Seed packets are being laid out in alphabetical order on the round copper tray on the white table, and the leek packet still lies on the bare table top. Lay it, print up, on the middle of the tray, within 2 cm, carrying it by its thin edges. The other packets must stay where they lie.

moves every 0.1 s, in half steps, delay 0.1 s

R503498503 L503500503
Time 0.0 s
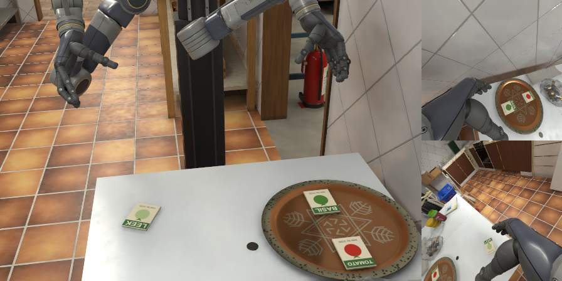C530 R433603496573551455434540437096t515488623i521606624m504606625r487607622l472604602e395632575 L564606514472569433407463500096t515512623i521394624m504394625r487393622l472396602e490603568

Rm500498500
Ri498500500m500481499r500489501l500498501
Ri496500500m500456485r500458494l502476507
Ri495500500m502444462r502436467l506446496
Rm502458456r503448447l507438468
Ri498500500m502481468r502475456l504461454
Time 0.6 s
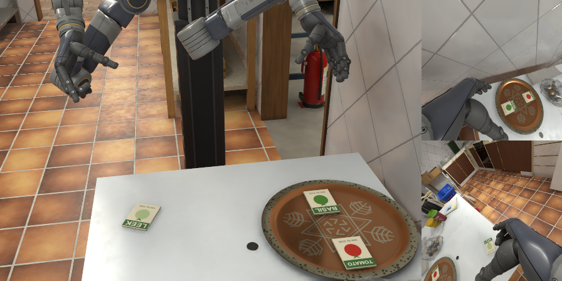C530 R433603496574551455434541437073t515488623i516605624m505548592r489543592l477551599e395632575 L564606514473569433407463500096t515512623i521394624m504394625r487393622l472396602e490604568

Rl502488462
Rm500499494l500500484
Rm500500495r500501495l501500495
R501498502e515508492
Re537520478
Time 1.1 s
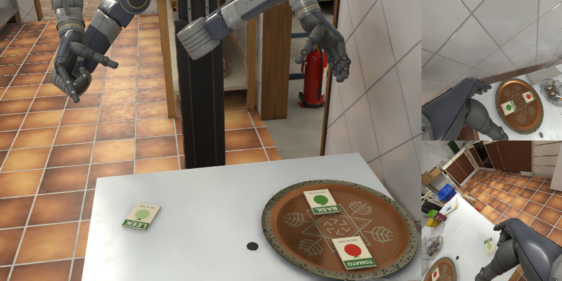C530 R433603496574551455434540437072t515488623i516605624m506543575r490540567l479538561e396633574 L564606514473569433407463500096t515512623i521394624m504394625r487393622l472396602e490603568

Rl500501499e551524471
Re553522469
Re551518471
Re551514474
Re551510474
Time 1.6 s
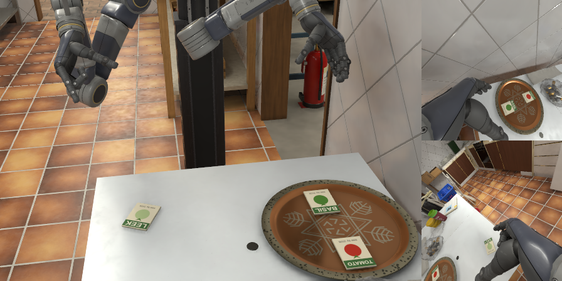C530 R433603496574551455434541437072t515488623i516605624m506543574r490540566l479539560e411638566 L564606514473569433407463500096t515512623i521394624m504394625r487393622l472396602e490603568

Re550508475
Re550506475
Rt500501500i500499500e550504475
R506500500500504503500t500509501i499491501
R514500498501510504500t500511501i500489501
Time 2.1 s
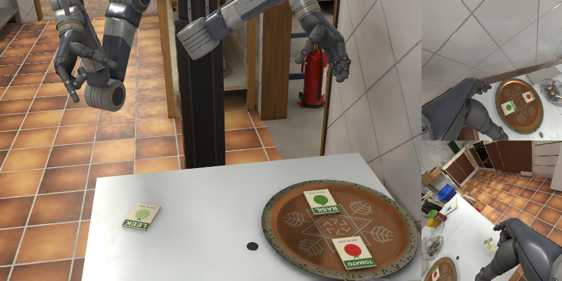C530 R433603496573551455434541437070t515489623i516604624m506543574r490540566l479539560e422639561 L564606514473569433407463500096t515512623i521394624m504394625r487393622l472396602e490604568

R523500496502516509500t500508501i500491501
R532502494502522511500i500497501
R537504491503526513500t500508501i500492501m500500499r500500499l500500499
R540508491503530513500t500502500i500499500m501500500l501500500
R540510491502530514500m500500501
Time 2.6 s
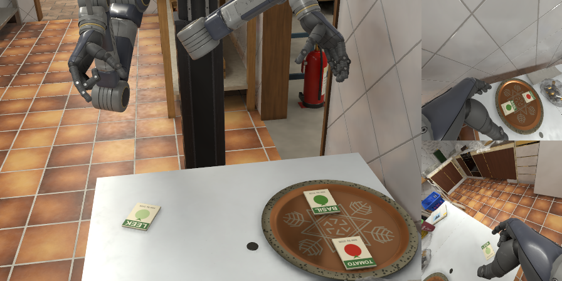C530 R440605494558559444419535453051t515501625i515591626m506543574r490540566l478539559e426639559 L564606514473569433407463500096t515512623i521394624m504394625r487393622l472396602e490604568

R537512491502530514500m500500501l500500501e562504491
R536516490502530514500e590508496
R537520491505530514500e579506502
R536520492505532514500e562502504
R535520491503532516500e553500506
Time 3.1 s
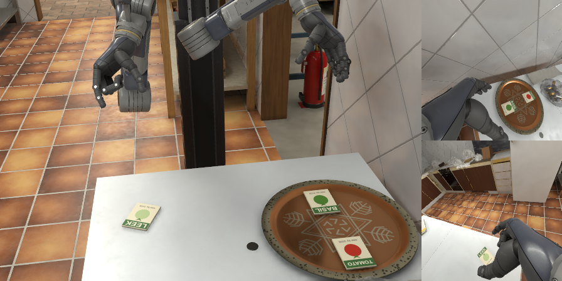C530 R449610490531567432405524479053t515500624i515593625m506543575r490540566l478539560e443641558 L564606514473569433407463500096t515512623i521394624m504394625r487393622l472396602e490604568

R532522488503532516500r500500501e551498506
R531522486502530514500e549496507
R529524488502530514500e548494506
R528526486503532516500e545490503
R524526485502528514500e541488501
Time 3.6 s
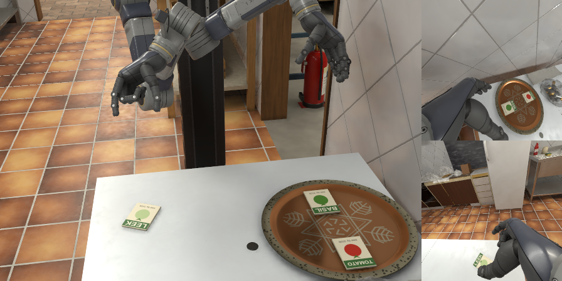C530 R457617486500571430401510510053t515500624i515593625m506543575r490540566l478539560e457640560 L564606514473569433407463500096t515512623i521394624m504394625r487393622l472396602e490604568

R518522487502524511500e535488501
R512518489502520509500e530488498
R506512492502514506500e521490497
R502506496500506503500e513494499
hold
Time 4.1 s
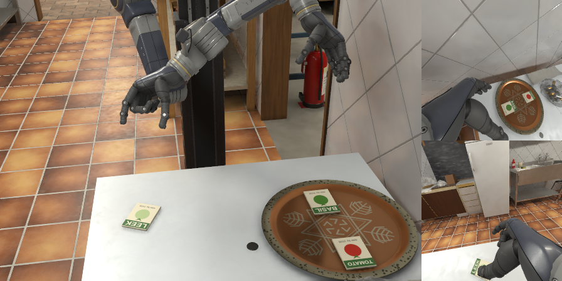C530 R460622483480572433404500528053t515500624i515593625m506543575r490540566l478539560e466637560 L564606514472569433407463500096t515512623i521394624m504394625r487393622l472396602e490604568

R500500503500500500500
hold
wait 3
R498498504
hold
R500498503
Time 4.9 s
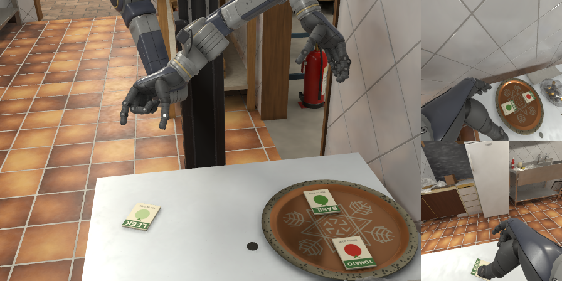C530 R460622483480571433404500529053t515500624i515593625m506543575r490540566l478539560e467637560 L564606514472569433407463500096t515512623i521394624m504394625r487393622l472396602e490603568

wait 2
R500502503 L500502503
R500512503e500512497 L500510503e502512499
R500524503e502526496 L498524501e500526497
R500536500e502536496 L500536500e500538497
R500544500e500540500 L500544500e501544502
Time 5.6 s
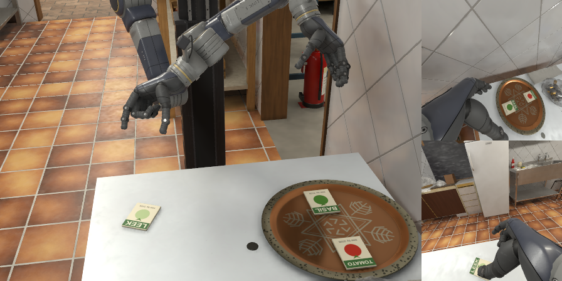C530 R460628483480571433404500529053t515500624i515593625m506543575r490540566l478539560e467642560 L564612514472569433407463500096t515512623i521394624m504394625r487393622l472396602e490609568

R500550503e498544504 L500550503e501550504
R500548503e500544503 L501548504e501548504
R500542503e500540500 L500542503e500542500
R500536503e502536496 L498536501e500536497
R500538503e500538497 L498538501e500540500
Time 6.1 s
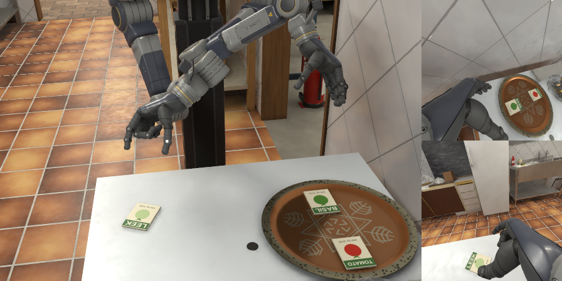C530 R460641483480571433404500529053t515500624i515593625m506543575r490540566l478539560e466654561 L564625514472569433407463500096t515512623i521394624m504394625r487393622l472396602e490621569

R498538501e502538499 L500540503e502542499
R498538501e502538499 L500538503e502540499
R501536502e502536496 L501534502e500536497
R501536502e502536496 L501536502e500536497
R500538503e502538499 L500540503e500540500
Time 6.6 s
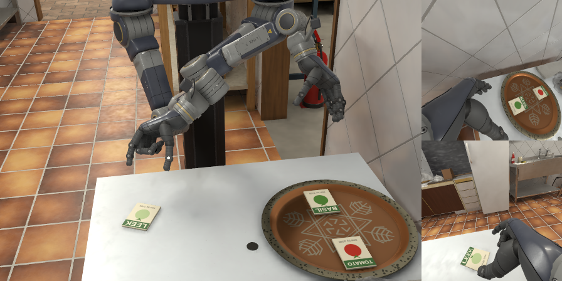C530 R460651483480571433404500529053t515500624i515593625m506543575r490540566l478539560e466663561 L564635514472569433407463500096t515512623i521394624m504394625r487393622l472396602e490630569

R500538503e502538499 L500538503e502540499
R500532503e502536496 L500530503e502536496
R500520503e503528492 L498520501e502526493
R498508501 L500510500
L501502502
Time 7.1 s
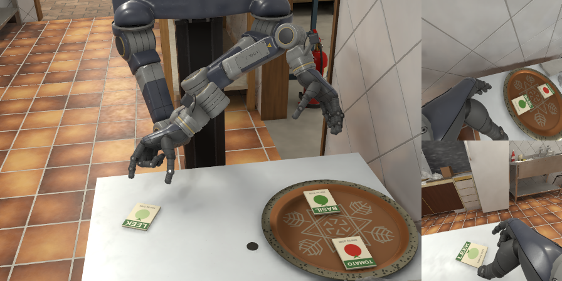C530 R460659483480571433404500529053t515500624i515593625m506543575r490540566l478539560e467674560 L564643514472569433407463500096t515512623i521394624m504394625r487393622l472396602e490640568

hold
hold
R501500502
R500500500
R496508490e507498499
R492518475500502500500e515496502
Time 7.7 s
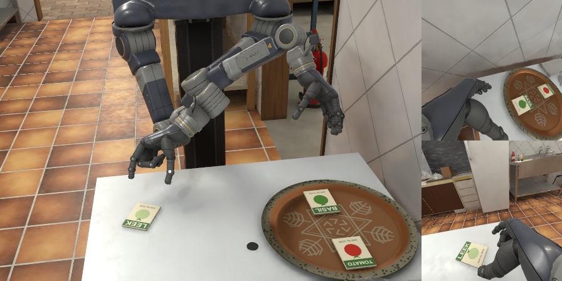C530 R460659482480571433404500529053t515500624i515593625m506543575r490540566l478539560e467673560 L564643514472569433407463500096t515512623i521394624m504394625r487393622l472396602e490640568

R488526462e520492501
R487532455e514492498
R488536460500500500500
R492536470
R494530484
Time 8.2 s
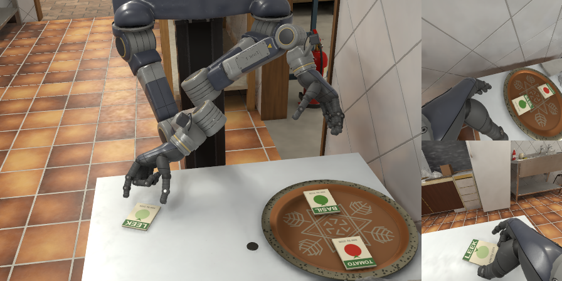C530 R457668472479572434404500530053t515500624i515593625m506543575r490540566l478539560e470672560 L564643514472569433407463500096t515512623i521394624m504394625r487393622l472396602e490640568

R496526493
R499520498
R498512501
R500510503
Rt498500500
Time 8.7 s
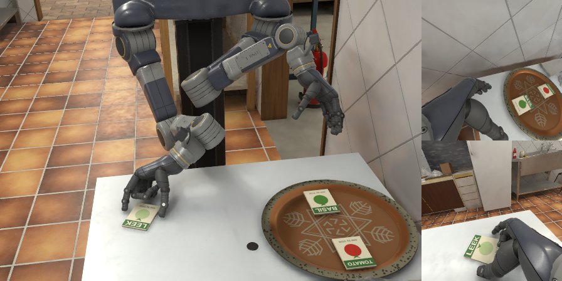C530 R456673470479571433404500530053t517500624i516593625m506543575r490540566l478539560e469673560 L564643514472569433407463500096t515512623i521394624m504394625r487393622l472396602e490640568

R500508500t497501500i498501500
Rt496501500
Rt497504500i498497500
R498502501t497512500i498489500
R498496501i499489500
R498494501t498512500i499488500
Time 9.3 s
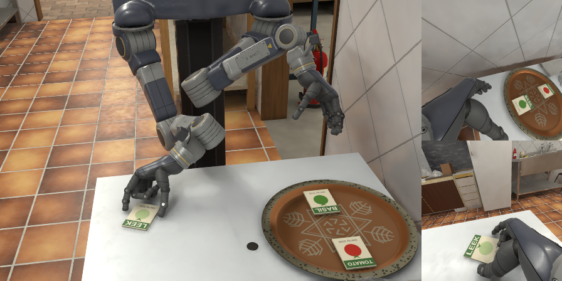C530 R456672470479571433404500529042t516508625i515586626m506543575r490540566l478539560e469673560 L564643514472569433407463500096t515512623i521394624m504394625r487393622l472396602e490641568

Rt499510500i500489500
Rt499499500
Rt500502500i501496500m500500499r500500499l501500499
R501498502t500507499i501493499m500500497r500500497l501500497
Rt500511499i501492499
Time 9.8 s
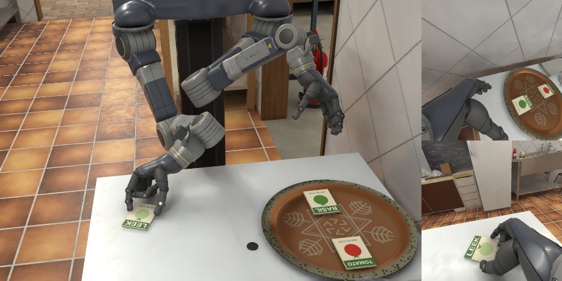C530 R456672470479572433404500530034t516511625i516578626m506543574r490540566l479539560e469673560 L564643514472569433407463500096t515512623i521394624m504394625r487393622l472396602e490640568

Rt500512499i500491499m500500497r500500497
Rt499510499i500491499m500500497r500500497l500500497
Rt499511498i500489498m500500497
R498498501t500512498i501488498m500500497r500500497
Rt500513498i501487498m500500497r500500497l501501498
Rm500500497l501501498
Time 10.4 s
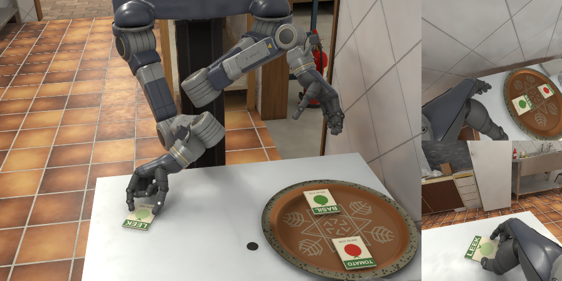C530 R456672470479572433404500529028t516517624i516575626m506544567r490540560l479540554e469672560 L564643514472569433407463500096t515512623i521394624m504394625r487393622l472396602e490641568

Rm500500497r500501498l501501498
hold
Rm500501497r500501498l500501498
hold
Re485500492
Rr499501499l500501499e477500486
R498498501
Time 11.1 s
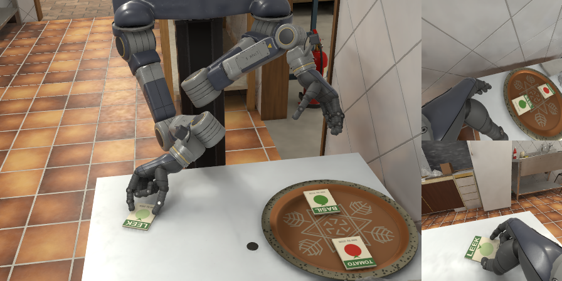C530 R456672470479572433404500530028t515517624i516575626m506545563r490541557l479541551e468673559 L564643514472569433407463500096t515512623i521394624m504394625r487393622l472396602e490640568

R501492502
R504484502r500502499
R510476499500496500500
R517472498500490500500
R529472496498482501500
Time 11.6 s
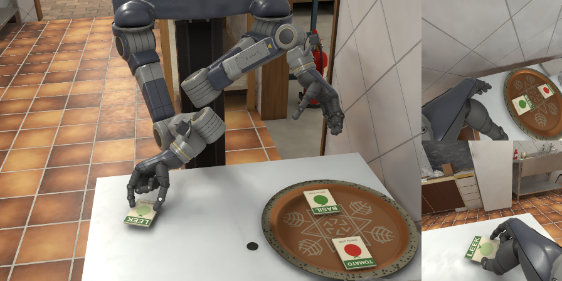C530 R458667469482572433403500526028t515517624i516575626m506545563r490543556l478542551e467671557 L564643514472569433407463500096t515512623i521394624m504394625r487393622l472396602e490640568

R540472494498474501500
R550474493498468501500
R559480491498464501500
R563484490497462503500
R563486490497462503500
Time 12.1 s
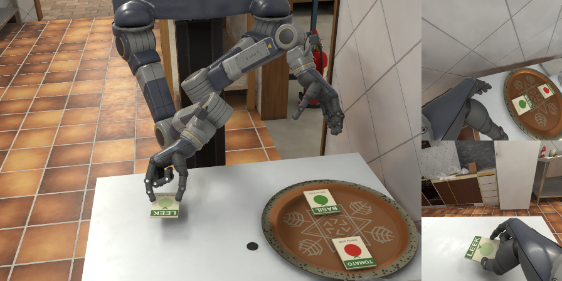C530 R474661467502571429400498495028t515517624i516575626m506545563r490543556l478542551e468672559 L564643514472569433407463500096t515512623i521394624m504394625r487393622l472396602e490640568

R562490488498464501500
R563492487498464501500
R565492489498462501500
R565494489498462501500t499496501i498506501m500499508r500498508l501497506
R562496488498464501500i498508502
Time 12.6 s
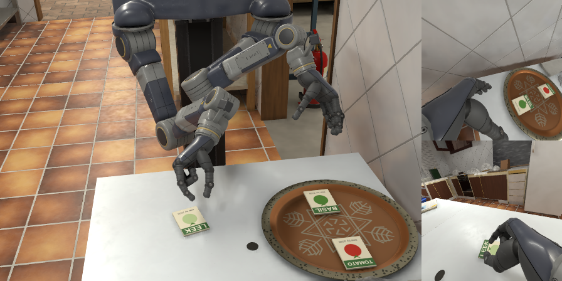C530 R491659463523570433407496464010t516529623i517563624m506545563r490543556l478542551e469672560 L564643514472569433407463500096t515512623i521394624m504394625r487393622l472396602e490640568

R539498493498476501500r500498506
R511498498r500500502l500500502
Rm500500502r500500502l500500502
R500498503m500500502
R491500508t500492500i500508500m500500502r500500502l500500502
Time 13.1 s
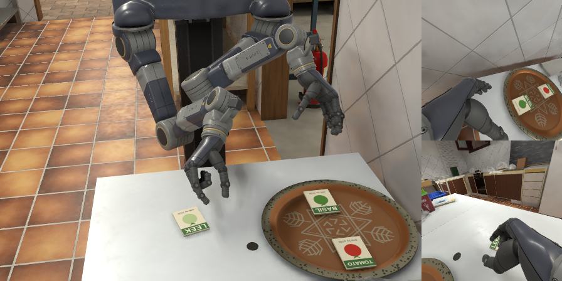C530 R498659462532570436413495451020t515522624i515571626m506543571r490541564l479539558e469672560 L564643514472569433407463500096t515512623i521394624m504394625r487393622l472396602e490640568

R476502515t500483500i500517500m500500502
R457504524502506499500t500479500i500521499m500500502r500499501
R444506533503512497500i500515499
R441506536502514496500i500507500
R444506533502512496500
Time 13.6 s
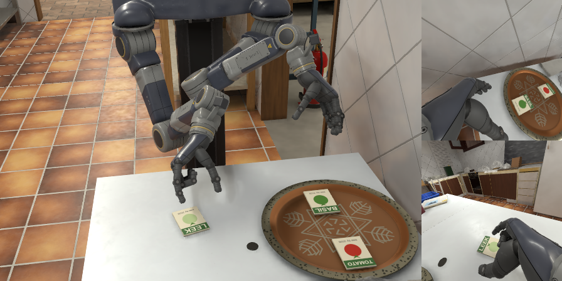C530 R488660468529570435410497456051t515502624i515593625m506543574r490540566l478539559e466676563 L564643514472569433407463500096t515512623i521394624m504394625r487393622l472396602e490640568

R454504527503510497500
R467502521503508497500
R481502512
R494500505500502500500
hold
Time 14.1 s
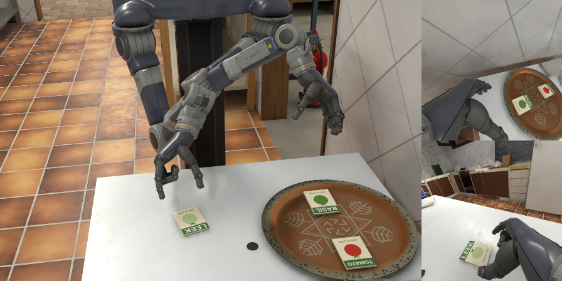C530 R478661473527571435407500463053t515500624i515593626m506543574r490540566l478539559e462679567 L564643514472569433407463500096t515512623i521394624m504394625r487393622l472396602e490640568

hold
R502500499
R504506489
R509512476
R515518466
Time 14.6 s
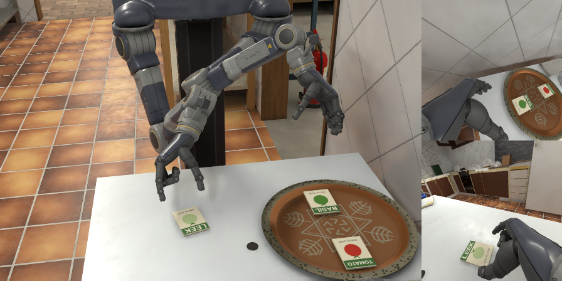C530 R479662471526571434407500463053t515500624i515593626m506543574r490540566l478539559e462679567 L564643514472569433407463500096t515512623i521394624m504394625r487393622l472396602e490640568

R518522460
R515526466
R510528475500500500500
R507524486
R503520495
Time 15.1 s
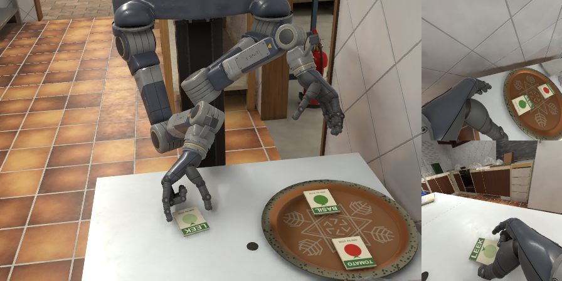C530 R483670462526571435407500463053t515500624i515593626m506543574r490540566l478539559e464677564 L564643514472569433407463500096t515512623i521394624m504394625r487393622l472396602e490641568

R500516500
R500510500
R500504500
R500504503
hold
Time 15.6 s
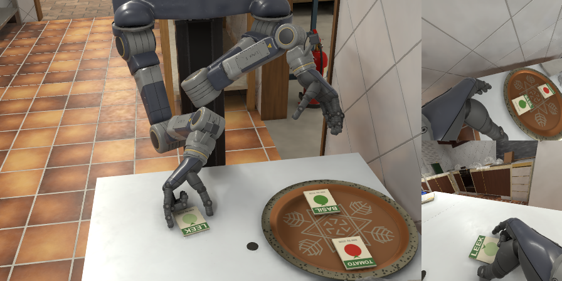C530 R483672461526571434407500463053t516500624i515594626m506543574r490540566l478539559e463678564 L564643514472569433407463500096t515512623i521394624m504394625r487393622l472396602e490640568

hold
R500500500t499506500i500497499
R500496500t499513500i500489499
Rt499513500i500489500
R500496503t500513500i500487500
Rt500511500i500487500
